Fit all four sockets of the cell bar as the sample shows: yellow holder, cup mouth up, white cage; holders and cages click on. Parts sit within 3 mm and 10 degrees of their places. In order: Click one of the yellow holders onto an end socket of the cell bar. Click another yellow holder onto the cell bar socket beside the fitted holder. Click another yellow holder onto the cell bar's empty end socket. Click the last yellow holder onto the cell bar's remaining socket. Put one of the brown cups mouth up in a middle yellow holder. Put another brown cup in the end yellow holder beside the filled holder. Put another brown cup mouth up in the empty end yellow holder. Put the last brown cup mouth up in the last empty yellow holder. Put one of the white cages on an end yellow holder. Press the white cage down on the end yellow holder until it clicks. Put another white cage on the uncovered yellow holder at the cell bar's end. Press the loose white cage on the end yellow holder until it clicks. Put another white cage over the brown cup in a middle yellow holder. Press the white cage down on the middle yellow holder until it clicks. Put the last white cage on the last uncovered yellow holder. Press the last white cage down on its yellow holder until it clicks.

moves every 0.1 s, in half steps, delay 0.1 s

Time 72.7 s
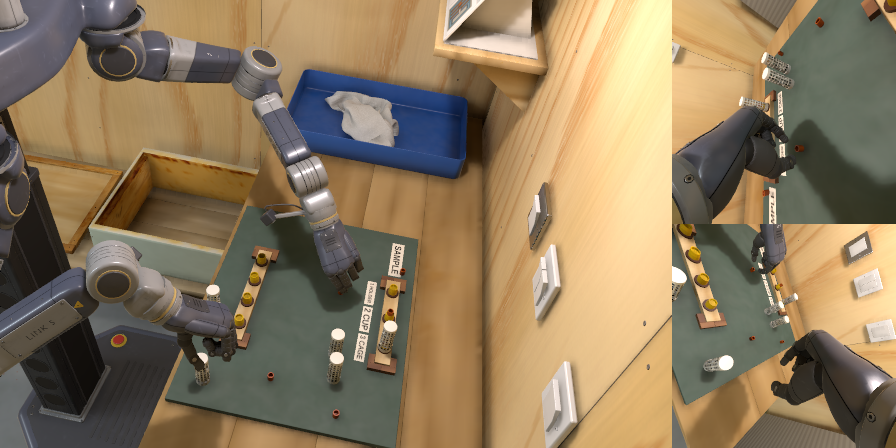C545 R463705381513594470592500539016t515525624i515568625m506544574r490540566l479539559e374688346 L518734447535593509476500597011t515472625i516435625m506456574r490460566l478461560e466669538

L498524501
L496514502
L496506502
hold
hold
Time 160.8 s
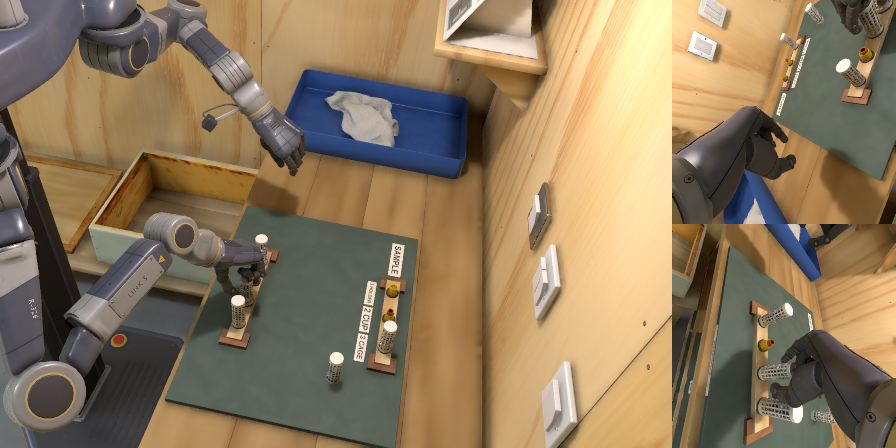C545 R469726435523596482567498575021t515522624i515573626m506543575r490540566l478539560e409690354 L486705503522595523428500569011t515471624i515435625m507457574r491460566l478461560e421663579

R500478504m500499501
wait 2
Rm500501499
R499500498
Rm500501499
Rm500501499
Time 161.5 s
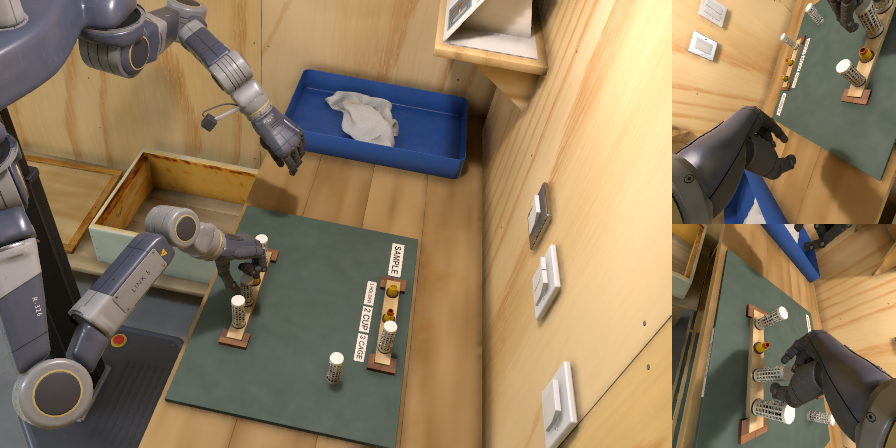C545 R470723436523596482567499575021t515522624i515573626m506542576r490540566l478539560e411689355 L485705503522595523428500569011t515471624i515435625m507457574r491460566l478461560e420663579

hold
R497496499m500501499 Lt500504500i500497500
R499480498 L499498498500502500500
R503460496
R516448483 L497498499500502500500
R534446466497502499500
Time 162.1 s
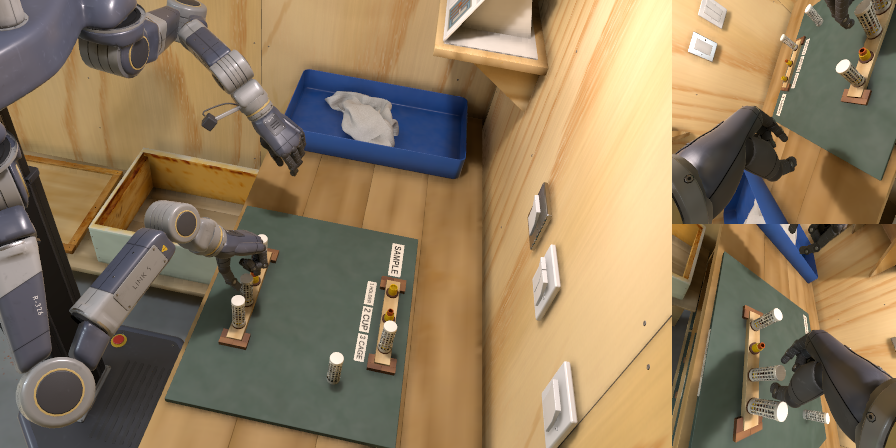C545 R470718436523596482567499575021t515522624i515573626m506544574r490540566l478539560e413688355 L486705503522595523428500570016t515475624i515432625m507456574r491460566l478461560e420663579

R555460450496504497500e513460477
R569476438
R574490431496504497500
R576498430496504497500
R575500432498504496500
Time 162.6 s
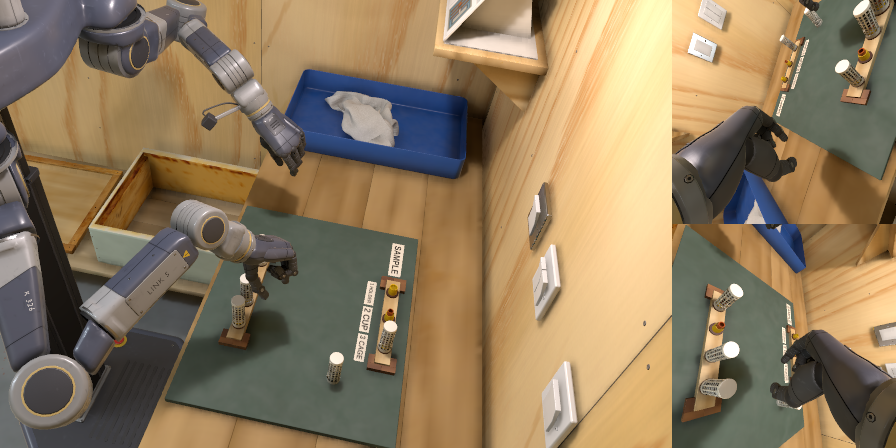C545 R487709421523595478569500573021t515522624i515573626m506544574r490540566l478539560e416679350 L485705503523595523429500570016t515475624i515432625m507456574r491460566l478461560e420663579

R574500431497506495500e507480492
R574504431495506496500
R571510434496504497500
R559524445
R542536459498502496500
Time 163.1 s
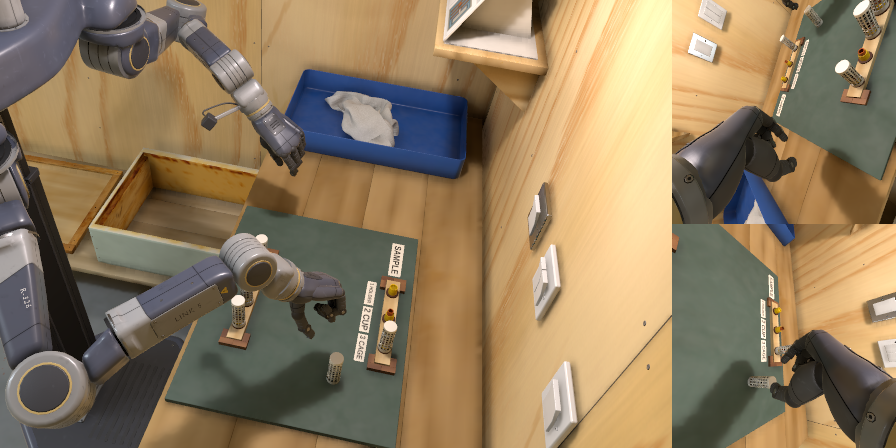C545 R508711402524594475572500570021t515522624i515573626m506544574r490540566l478539560e418674348 L485705503523595523429500570016t515475624i515432625m507456574r491460566l478461560e420663579

R523536479
R505530493
R497516499
hold
hold
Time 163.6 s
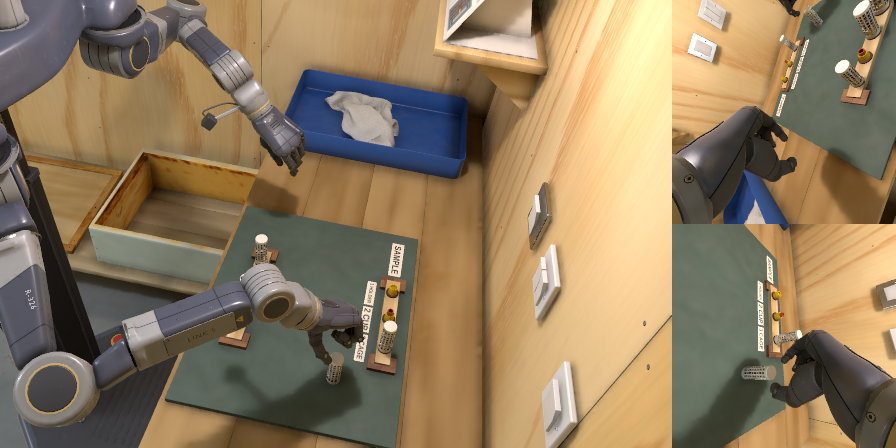C545 R514719396525593474572500569021t515522624i515573626m506544574r490540566l478539560e418677350 L485705503523595523429500570016t515475624i515432625m507456574r491460566l478461560e420663579

R498500501
hold
hold
hold
R496510500
R496524502
